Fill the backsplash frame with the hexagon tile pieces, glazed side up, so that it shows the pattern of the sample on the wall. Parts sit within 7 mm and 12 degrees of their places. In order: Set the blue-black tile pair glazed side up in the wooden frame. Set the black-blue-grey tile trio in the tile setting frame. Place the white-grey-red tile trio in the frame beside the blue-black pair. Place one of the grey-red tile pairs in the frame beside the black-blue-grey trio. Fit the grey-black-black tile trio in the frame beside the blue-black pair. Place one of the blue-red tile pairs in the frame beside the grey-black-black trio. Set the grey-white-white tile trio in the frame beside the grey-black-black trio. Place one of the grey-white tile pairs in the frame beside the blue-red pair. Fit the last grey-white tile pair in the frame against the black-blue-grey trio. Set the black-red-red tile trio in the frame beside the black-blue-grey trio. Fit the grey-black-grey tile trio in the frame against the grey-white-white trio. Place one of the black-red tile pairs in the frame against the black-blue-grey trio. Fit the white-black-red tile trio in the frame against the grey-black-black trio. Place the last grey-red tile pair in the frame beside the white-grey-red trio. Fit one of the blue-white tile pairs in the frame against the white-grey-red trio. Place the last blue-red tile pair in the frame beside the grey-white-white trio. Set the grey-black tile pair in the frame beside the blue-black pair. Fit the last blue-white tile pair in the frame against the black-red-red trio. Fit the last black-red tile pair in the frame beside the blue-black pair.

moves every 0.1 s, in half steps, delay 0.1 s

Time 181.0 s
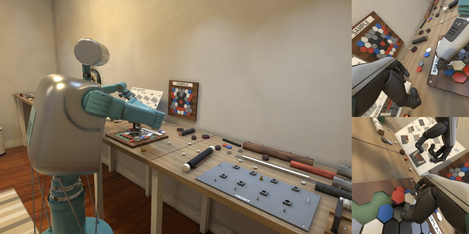C513 R436603593501600505518495598016t517525607i518567608m506545563e475562508 L431583626504600501401504484023t516480606i516427607m507457574e334549624

hold
hold
hold
hold
R501504498
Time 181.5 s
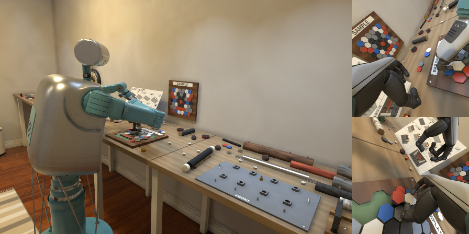C513 R437604593501600504518496598016t517525607i518567608m506545563e476562508 L431583626504600501401504484023t516480606i516427607m507457574e334549624

R501506496500502500500
R501510498
R500510500501502503500
R500508500
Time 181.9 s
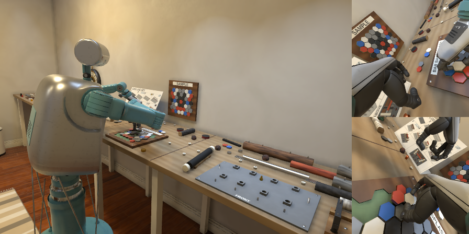C513 R437605593500600504518496598016t517525607i518567608m506545563e476563508 L431583626504600501401504484023t516480606i516427607m507457574e334549624

Rt500508497i501491497
R500502500t500503499i500497499
Rt500499500i500501500
Rt500498500
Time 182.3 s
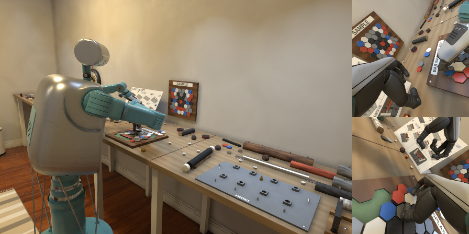C513 R437606593500600505519495598016t517525607i517567608m506545563e476564507 L431583626504600501401504484023t516480606i516427607m507457574e334549624

Rt500497500i500503500
Rt499495500i499506500m500499504
Rt499497499m500498507
Rm500498507
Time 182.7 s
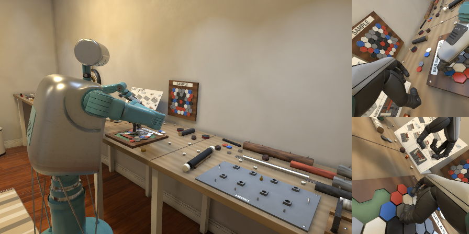C513 R437606593500600505519495598022t517521607i517572608m506544565e476564507 L431583626504600501401504484023t516480606i516427607m507457574e334549624

R500492500m500500506
R501480498i500500499m500501505
R508456497500502500500
R519432495499506497500
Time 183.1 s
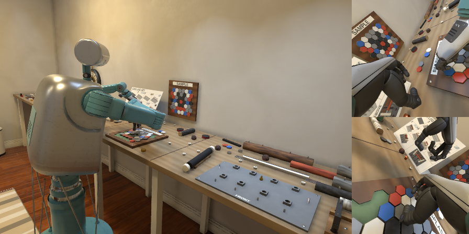C513 R437603593500600505519495598023t516520606i517573608m506543573e476563507 L431583626504600501401504484023t516480606i516427607m507457574e334549624

R546422486499512497500m500500501
R575428478500518500500
R603452470500526500500e545470458
R619478466498532499500e545480447
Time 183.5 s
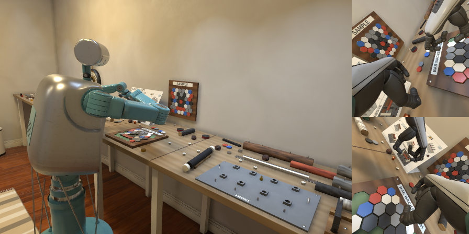C513 R449588589501600505529495595023t516520606i517573607m506544574e481556505 L431583626504600501401504484023t516480606i516427607m507457574e334549624

R629494463498534499500e540490443
R631498462500534500500e536496441
R632500460500534500500e533498444
R631502462500534500500e526496450
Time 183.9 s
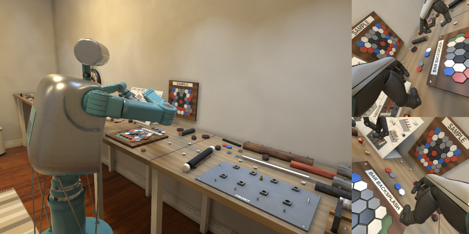C513 R477586581502600504552496585023t516520606i517573607m506544574e490553493 L431583626504600501401504484023t516480606i516427607m507457574e334549624

R629500463500534500500
R624498464501532498500
R607502470499528497500
R585500476498522499500
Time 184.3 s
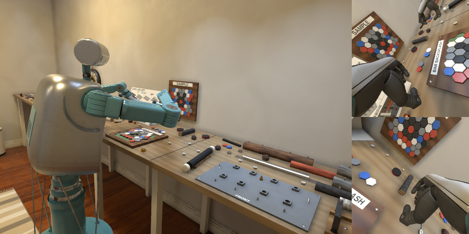C513 R504586574503600504571496570023t516520606i517573607m506544574e495552483 L431583626504600501401505484023t516480606i516427607m507457574e334549624

R552500484500514500500
R527500491501508498500
hold
hold
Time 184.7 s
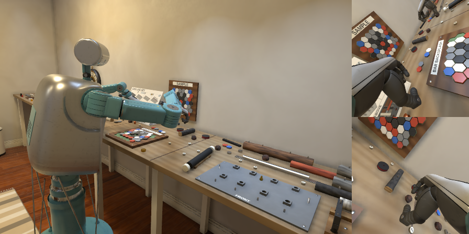C513 R514586571503600503577495563023t516520606i517573607m506544574e496552481 L431583626504600501401504484023t516480606i516427607m507457574e334549624

hold
hold
hold
R500500500 B500497506
B501493516
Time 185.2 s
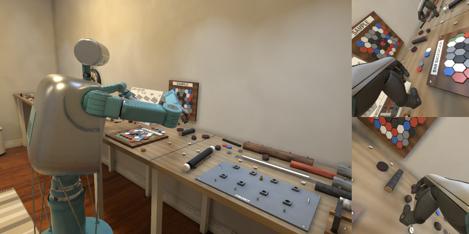C513 R514586571504600503577495564023t516520606i517573607m506544574e496552481 L431583626504600501401504484023t516480606i516427607m507457574e334549624

B502487528
B503482540
B503478551
B504475559
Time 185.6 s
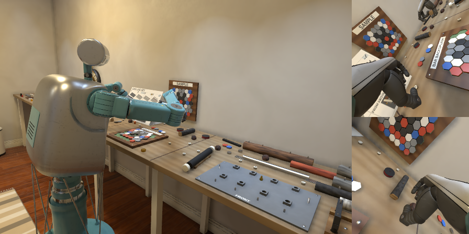C513 R509586581503600503570495571023t516520606i517573607m506544574e500552488 L422583627504600501404504474023t516480606i516427607m507457574e327549618

B505472566
B505469571
B505468574
B505468575
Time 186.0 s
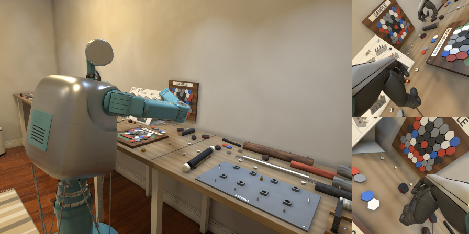C513 R497587600503600504554495584023t516520606i517573607m506544574e506552506 L401583627504600502411505455023t516480606i516427607m507457574e311549599

B506468574
B506469571
B505472565
B504475558
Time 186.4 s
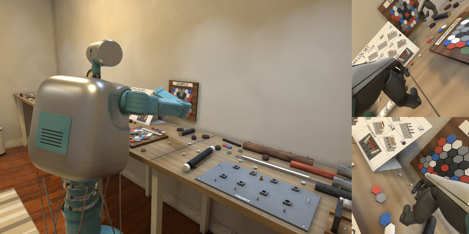C513 R479587617502600504534495594023t516520606i517573607m506544574e509552528 L380583622503600503423505436023t516480606i516427607m507457574e298549574

B503479550
B502483540
B502488528
B501493515
